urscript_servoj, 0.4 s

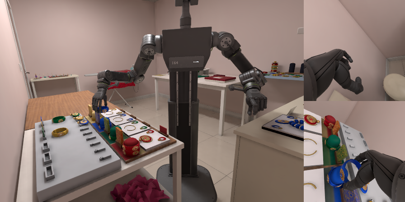R joints -47 21 55 125 61 -66 -22, 228 -483 88, -1 -1 -100, 100 -10 0, 69, tips 12 -1 104, 18 80 105, 3 81 105, -10 77 102, -24 77 91. L joints -11 43 -10 131 13 -51 31, 453 231 124, 37 -6 -93, -91 16 -37, 32, tips 13 -9 91, 13 -70 92, 6 -37 62, -8 -34 55, -18 -33 49. Torso joints 813. Base. Camera 1123 -86 378, -96 -12 -27, -11 99 -5
servoj([-0.8162, 0.3617, 0.9522, 2.1826, 1.0594, -1.1504, -0.3765]) # right
rq_move(36) # right
set_thumb([0.012, -0.001, 0.104]) # right
set_index([0.018, 0.080, 0.105]) # right
set_middle([0.003, 0.081, 0.105]) # right
set_ring([-0.010, 0.077, 0.102]) # right
set_little([-0.024, 0.077, 0.091]) # right
servoj([-0.2000, 0.7501, -0.1729, 2.2897, 0.2255, -0.8829, 0.5381]) # left
rq_move(155) # left
set_thumb([0.013, -0.009, 0.091]) # left
set_index([0.013, -0.070, 0.092]) # left
set_middle([0.006, -0.037, 0.062]) # left
set_ring([-0.008, -0.034, 0.055]) # left
set_little([-0.018, -0.033, 0.049]) # left
set_torso([0.813])
set_base([0.000, 0.000, 0.0000])

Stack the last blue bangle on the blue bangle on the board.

servoj([-0.8024, 0.3252, 0.8815, 2.1327, 1.0261, -1.0882, -0.4308]) # right
rq_move(82) # right
set_thumb([0.012, 0.016, 0.104]) # right
set_index([0.017, 0.071, 0.106]) # right
set_middle([0.004, 0.077, 0.105]) # right
set_ring([-0.010, 0.074, 0.102]) # right
servoj([-0.2012, 0.7509, -0.1720, 2.2894, 0.2264, -0.8809, 0.5382]) # left
rq_move(156) # left
set_middle([0.006, -0.037, 0.063]) # left
set_base([0.000, 0.000, 0.0004])
